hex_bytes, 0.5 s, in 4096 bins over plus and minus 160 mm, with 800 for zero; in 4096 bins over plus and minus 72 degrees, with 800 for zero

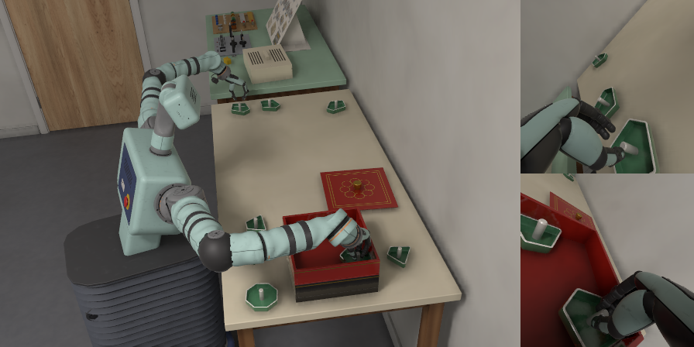R 186 1017 1052, 2 100 4, 72 -4 69, 5, tips 13 28 105, 18 45 106, 3 46 105. L -170 1058 2098, 0 100 0, -99 0 -13, 22, tips 12 -22 104, 18 -57 105, 4 -56 106. Base. Camera 1924, -4 57 82, 100 7 0

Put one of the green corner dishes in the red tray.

800800800800800800E707EF78C81B80D8528197FD83780881280A94D80D80780EC8C7F97E1800801820800800834800800800800
